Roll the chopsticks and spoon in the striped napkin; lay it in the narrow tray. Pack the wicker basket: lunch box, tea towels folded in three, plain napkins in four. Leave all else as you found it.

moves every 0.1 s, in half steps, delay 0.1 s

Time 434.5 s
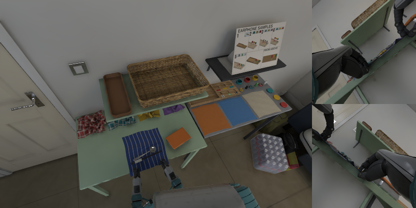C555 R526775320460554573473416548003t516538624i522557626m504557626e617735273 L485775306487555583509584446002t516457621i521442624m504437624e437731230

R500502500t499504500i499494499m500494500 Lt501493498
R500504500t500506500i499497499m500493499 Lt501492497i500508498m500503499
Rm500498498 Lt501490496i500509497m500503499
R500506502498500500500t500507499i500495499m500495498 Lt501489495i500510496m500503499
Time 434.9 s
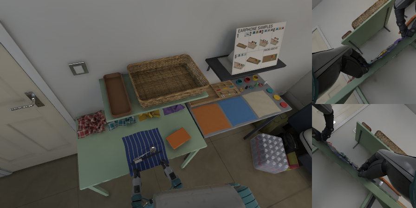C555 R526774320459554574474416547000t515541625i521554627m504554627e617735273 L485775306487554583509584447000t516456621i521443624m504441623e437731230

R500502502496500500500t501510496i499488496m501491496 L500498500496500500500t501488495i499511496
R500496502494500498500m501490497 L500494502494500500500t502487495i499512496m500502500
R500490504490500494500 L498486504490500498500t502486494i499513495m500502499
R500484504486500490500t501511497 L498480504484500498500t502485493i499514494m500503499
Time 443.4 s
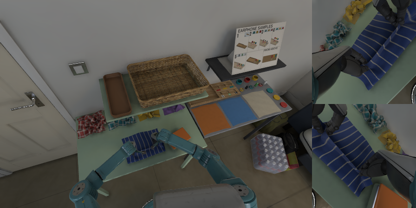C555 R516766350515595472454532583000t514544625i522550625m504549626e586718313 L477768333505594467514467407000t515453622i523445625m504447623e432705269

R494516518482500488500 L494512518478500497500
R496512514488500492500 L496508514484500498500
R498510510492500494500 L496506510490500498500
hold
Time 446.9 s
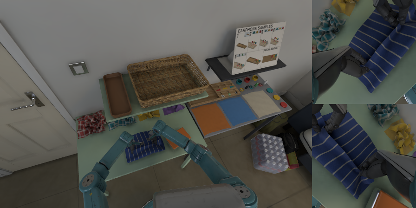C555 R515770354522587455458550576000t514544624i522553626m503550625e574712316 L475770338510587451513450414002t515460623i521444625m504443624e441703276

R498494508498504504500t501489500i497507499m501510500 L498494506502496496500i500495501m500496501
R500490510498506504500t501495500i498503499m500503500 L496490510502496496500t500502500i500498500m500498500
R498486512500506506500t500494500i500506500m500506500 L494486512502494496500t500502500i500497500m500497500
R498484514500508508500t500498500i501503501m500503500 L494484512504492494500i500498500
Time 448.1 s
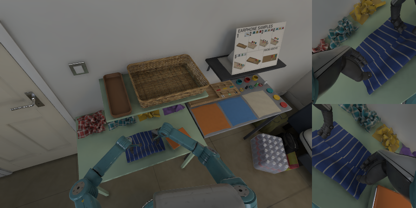C555 R516764354502594467463532587025t515527624i521567625m504567625e587717314 L475764338519594473524469408029t515475624i521431625m504431625e432704269

R521496457530508515500t500498500i500502500m500502500 L517494468532494507500t500505500i500496500m500496500
R519496458530506513500t500497500i500502500m500502500 L517494468532494507500t500502500i500498500m500498500e481518460
R517496460528504511500 L515496470530494507500t500505500i500496500m500496500e487518466
R515498466524504511500t500497500i500502500m500502500 L513498474526494507500t500502500i500498500m500498500e493518470
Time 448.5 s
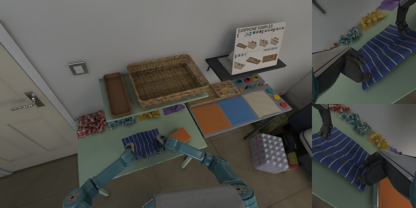C555 R520763346490599489466507594030t515524624i521570625m504570625e601724306 L479763332515599497529493405036t515479624i521428625m504428625e426709259

R511500474518504508500 L511500478520496506500t500505500i500496500m500496500
R508500480514502506500 L508498486514498504500i500497500m500497500
L504500492
R502500498
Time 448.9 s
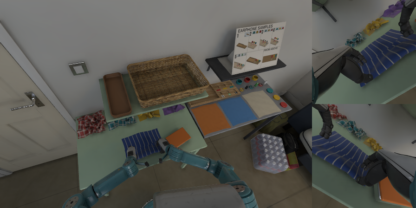C555 R522762341484599502468493594034t515522624i521571625m504571625e608728299 L481762329511599511532507406045t515483624i521423625m504423625e425712254

hold
hold
R492500500500500502500t500498500i500503500m500503500 L500500502502500498500
R486502502498500504500 L500502500502500496500t500499500
R478504503498500506500t500495500i500505500m500505500 L498504498502500494500
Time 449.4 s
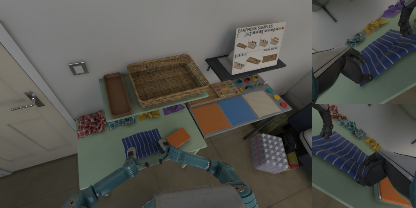C555 R522762341484599502468493594035t515522624i521572625m504572625e608728298 L481762329512599512532507406046t515484624i521423625m504423625e425712254

R474502503498500506500t500497500i500502500m500502500 L500506498502500494500i500501500
R472502503496500508500t500494500i500505500m500505500 L500506498502500492500
R472504505496500508500t500498500i500502500m500502500 L498506498502500492500t500499500
R472506503498500508500t500494500i500505500m500505500 L498506498504500492500m500501500
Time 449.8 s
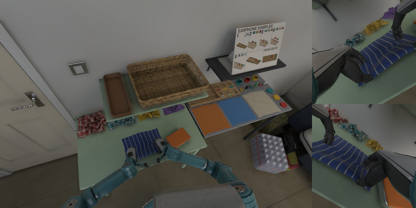C555 R516763342479598500468493594044t515518624i521576625m504576625e605729298 L481763329516598513532507406045t515483624i521424625m504423625e425713252

R474504503498498508500t501498500i500502500m500502500 L500506500504502492500
R480504500498500506500t501494500i500506500m500506500 L500508500
R486506502500500504500t500498500i500502500m500502500 L500510500500500496500
R494510500500500502500t500496500i500504500m500504500 L502512500
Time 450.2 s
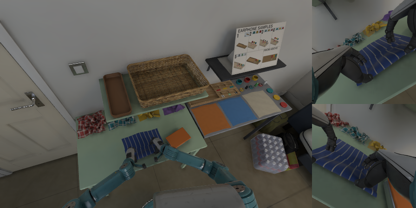C555 R511764342474597498468493594053t515513624i521581626m504581625e601730298 L481765328521597515532507405044t515482624i521424625m504424625e423713249

R498512500i500502500m500502500 L500512500
R498518498 L500516500
R498522498 L500518500
R498522498t500499500 L502518500
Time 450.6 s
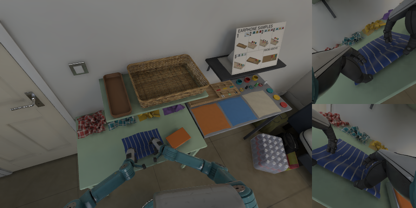C555 R510767342473596498468493594060t515510624i521584626m504584625e600730297 L481767328523596514532507406043t515482624i521424625m504424625e424714248

R500520500i500501500m500501500 L502518500
R500516500 L500514500
R500510500 L500508500
R500506500
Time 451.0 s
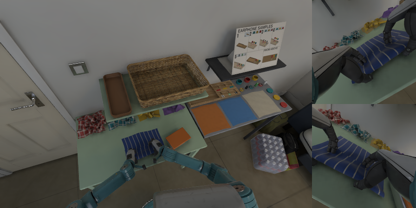C555 R509771342473596498468493594061t515509624i521585626m504585625e600731296 L481771328523596514532507406043t515482624i521424625m504424625e425716248

hold
Rt500502500i500498500m500497500 Lt500498500i500503500m500503500
Rt500504500m500499500 Lt500497500i500502500m500501500
Rt500510500i500494500m500497500 Lt501491499i500506499m500503499
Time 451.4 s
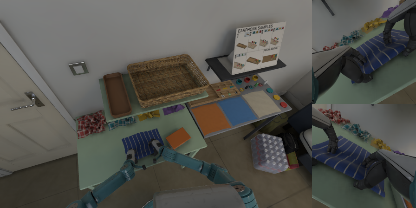C555 R509771342473596498468493594060t515509624i521584626m504584625e600731296 L481771328523596514532507406041t515482624i521425625m504425625e425716248

Rt501516499i500491499m500496499 Lt501483497i500510498m500505499
Rt500501500i500501500m500499500 L500502502t501482496i500511498m500506499
Rt499495500i500504500 Lt500494499i500504500
Rt499490500 Lt500503501i500499501m500502500
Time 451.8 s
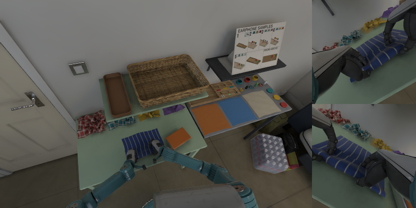C555 R509771342473596498468493594048t516518624i521580625m504582625e600731296 L481772328523596514532507406019t516466622i521436624m504430625e425716248

Rt499491500i500501500 Lm500502500
Rt499497500i500497500m500498500
Rt500505500m500499500 Lm500502500
Rt500510500i500495500m500497500 Li500501500
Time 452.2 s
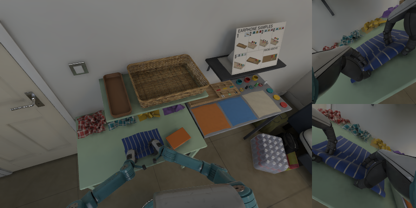C555 R509771342473596498468493594054t516512624i521581625m504582625e600731296 L481772329523596515532507406023t516470623i521434625m504431625e425716248

Rt500516498i500492499m500496499 Lt500494499i500505499m500503500
Rt501521497i499488499m500493499 Lt501487497i500509498m500505499
Rt500510498i500494499 Lt501485495i500509497m500506498
Rt500502500m500496500 L500504498500500500500t501487496i500507498m500506498
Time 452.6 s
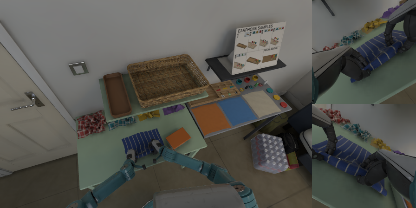C555 R509771342473596498468493594029t516529622i521571625m504577625e600731296 L481771329523596515532507406012t516464622i521439624m504435624e425716248

Rt499497501i500501500m500496500 Lt500495499i500504499m500502500
Rt499497501m500498500 Lt499502501i500501500m500500501
Rt499495501i500502501 Lt499503501
Ri500502501m500501501 Lt499502501
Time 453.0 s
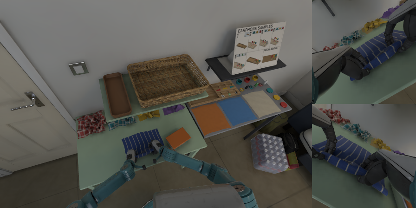C555 R509771342473596498468493594029t515528623i521571624m504573625e600731296 L481771329523596515532507406011t516464622i521439624m504437624e425716248

Rt500495501i500501501m500499501
Rt500495501m500498501 Lt500499500
Rt500495501i500499500
Rt500496501m500498500 Li500501501
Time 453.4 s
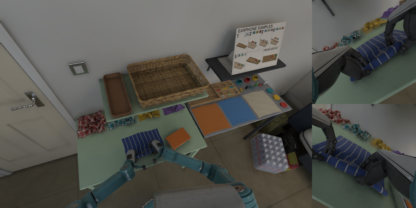C555 R509771342473596499468493594034t515523624i521573626m504573626e600731296 L481771329523596515532507406012t516465623i521439624m504437624e425716248

Rt500496501 Lm500501500
hold
Lt500498500
Rm500501500 Li500502499m500502500
hold
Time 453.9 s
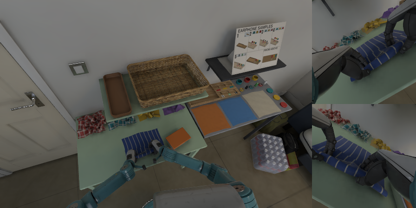C555 R509771342473596498468493594035t515521625i521572625m504571626e600731296 L481771329523596515532507406012t516465623i521439625m504437624e425716248

Rt499497500
hold
hold
Rt499498500
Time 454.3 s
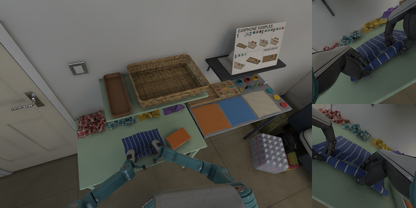C555 R509771342473596498468493594036t515521625i521572625m504572626e600731296 L481771328523596515532507406012t516465623i521440624m504438625e425716248

Lt500497499
R500500500 L500500500
hold
hold
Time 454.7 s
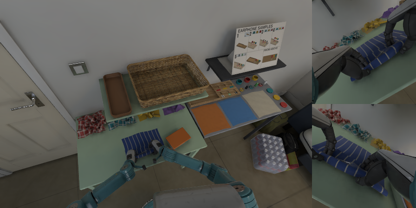C555 R509771342473596498468493594037t515520625i521572625m504572626e600731296 L481771328523596515532507406011t516465623i521440624m504438625e425716248

hold
Rt499500500
hold
Rt500501500
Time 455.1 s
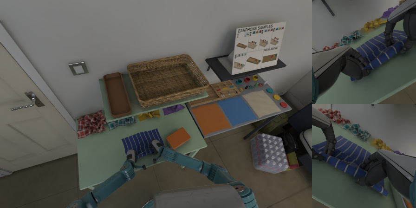C555 R509771342473596498468493594037t515520625i521572625m504572626e600731296 L481771328523596515532507406011t516465623i521440624m504438625e425716248

hold
hold
Rt500501500
hold
Rt500502500
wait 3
Rt500499500
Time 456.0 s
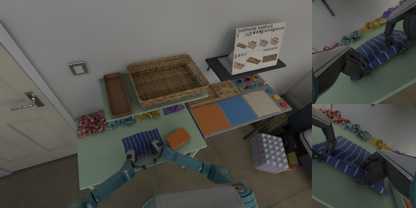C555 R509771342473596498468493594035t515522625i521572625m504572626e600731296 L481771328523596515532507406011t516465623i521440624m504438625e425716248

hold
hold
hold
hold
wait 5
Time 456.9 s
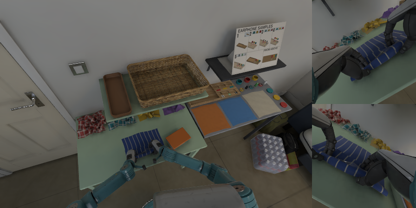C555 R509771342473596498468493594036t515521625i521572625m504572626e600731296 L481771328523596515532507406011t516465623i521440624m504438625e425716248

hold
hold
hold
hold
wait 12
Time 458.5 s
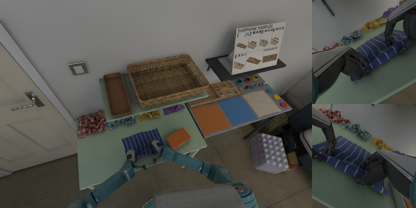C555 R509771342473596498468493594036t515521625i521572625m504572626e600731296 L481771328523596515532507406011t516465623i521440624m504438625e425716248

hold
hold
hold
hold
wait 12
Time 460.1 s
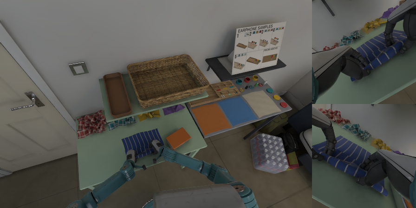C555 R509771342473596498468493594036t515521625i521572625m504572626e600731296 L481771328523596515532507406011t516465623i521440624m504438625e425716248

hold
hold
hold
hold
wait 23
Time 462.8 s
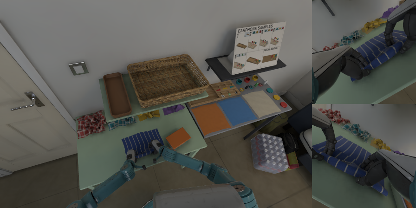C555 R509771342473596498468493594036t515521625i521572625m504572626e600731296 L481771328523596515532507406011t516465623i521440624m504438625e425716248

hold
Rt501500500
hold
hold
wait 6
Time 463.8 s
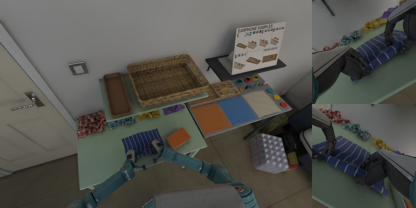C555 R509771342473596498468493594036t516521625i521572625m504572626e600731296 L481771328523596515532507406011t516465623i521440624m504438625e425716248

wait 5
Rt500498500i500502500m500502500 L500500502
R500498500 Lt499500500i499500500m500501500
R500496500t500495500i500505500m500505500 L500498502t499506501i500495501m500497500
R500494500t500498500i500502500m500502500 L500496502t499507501
R500494500t500494500i500505500m500505500 L500494500t499511501i500491501m500492500
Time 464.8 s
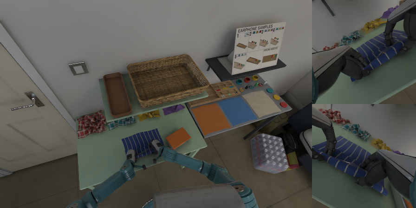C555 R509771342473596498468493594040t515519625i521575625m504575626e600731296 L481771329523596515532507406013t516466623i521439624m504437625e425716248

R500492500t500498500i500501500m500501500 L500492500t500505500i500497500m500497500
R500490500t500494500i500506500m500505500 L498490500t500507500i500494500m500494500
R500488500 L500488500
R502486500 L498484500
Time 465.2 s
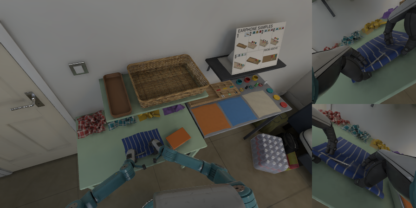C555 R509769342473596498468493594049t515515625i521578626m504579626e600731296 L481769329523596515532507406029t515475624i521432625m504431625e425715248

R504482502 L496480498
R504476502 L496478498i500499500
R504474502 L494478496
R506478502 L494480496
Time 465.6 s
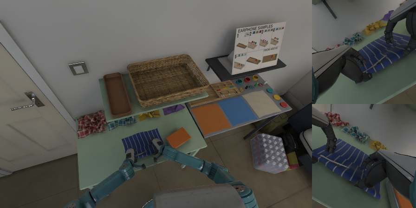C555 R510765343473596499468492594055t515512625i521582626m504582626e601730297 L481765328523596515532507406035t515478624i521428625m504428625e424714248

R506482502 L496484498
R504490502 L498490500
hold
hold
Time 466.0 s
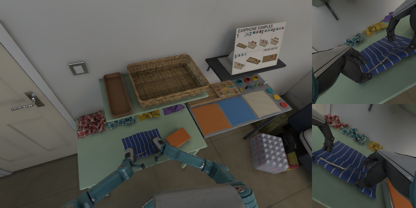C555 R511761343473596498468493594055t515511625i521582625m504582626e601730298 L480762328523596515532507406036t515478624i521428625m504428625e422713248

hold
R502500502t500501500i500499500m500499500 L500502502500506500500
R504500504t500502500i500498500m500498500 L500502504500512502500
R508500508500500498500t500505500 L500502506498516504500
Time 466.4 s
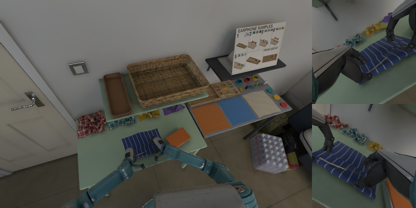C555 R511761343473596498468493594055t515512625i521582626m504581626e601729298 L480762328523596514529507405036t515478624i521428625m504428625e422712248

R508500510t500502500i500498500m500498500 L502500508498518504500
R510500510t500503500i500498500 L502502508498522504500
R512500510502500498500t500507499i500495499m500496499 L502502508498526504500
R514500510t500501500i500499500m500499500 L502502510498528504500e488474516
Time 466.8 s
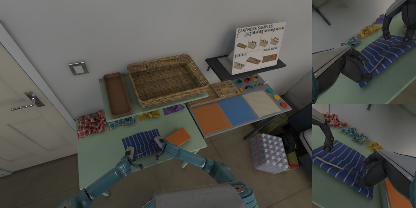C555 R513761345474597499468493594049t515515625i521579625m504579626e603729299 L480763330521597510515507401036t515478624i521428625m504428625e421710249

R514500512500500498500t500505500i500496500m500497500 L502500510500530506500
R512500514500500498500t500499500i500499500m500499500 L502502512500532506500
R512500514t500503500i500498500 L504502510498534506500
R512500512500500498500t500499500i500499500m500498500 L504502512498534506500
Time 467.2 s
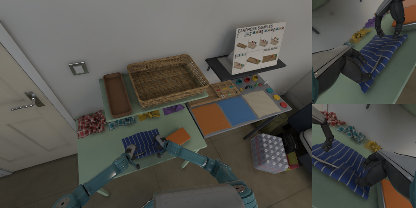C555 R516761348476597499468493594042t515519624i521576625m504576625e604728300 L480763332519598505492506401036t515478624i521428625m504428625e419705253

R512500510500500496500t500501500i500498500m500497500 L504502512500534508500
R512500510t500503500m500499500 L504502512502536508500
R510500508t500502500m500498500 L504502512502538506500t500501500m500499500
R506500506t500503500i500498500 L502502512502536506500
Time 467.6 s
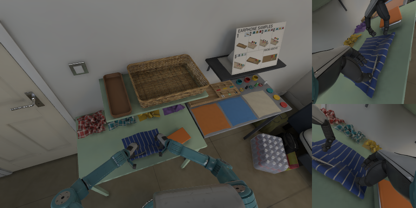C555 R519761350477597499468493594038t516521624i521574625m504574625e606727301 L481764334514599501466505406036t515478624i521428625m504428625e419699258

R504500504502500498500t500507498i500495499m500496499 L502502512502536506500
Rt500501500i500499500m500499500 L504502512502536506500e509468532
R500500500500500500500t500498500 L502502512502534506500
L502504512502532506500
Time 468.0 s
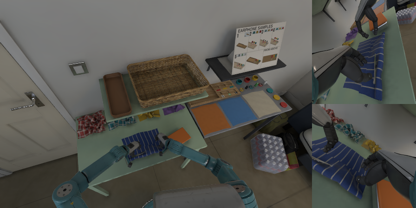C555 R520761351478598500468493594032t516524624i521571625m504572625e606727301 L482764336509600499442505419037t515479624i521428625m504427625e420693264

L502504510504532506500
L504504508504530506500
L504504508504526504500i500499500
L504506506502524504500
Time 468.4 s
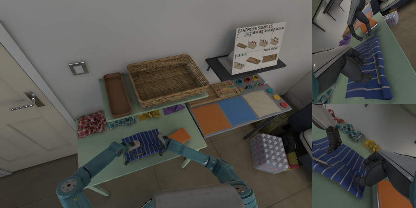C555 R520761350478598500468493594035t515522624i521572625m504572625e606727301 L482765339505600500425504434037t515479624i521428625m504427625e423691268

L502506506502522504500
L502504506504518502500
L500506504502514502500
L500506502502510502500
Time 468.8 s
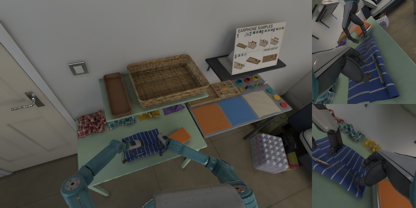C555 R520761350478598500468493594035t515522624i521572625m504572625e606727301 L483766340504600502416504445037t515479624i521427625m504427625e426694270

L500506502
L500510500500502500500
L500514500
L500520500
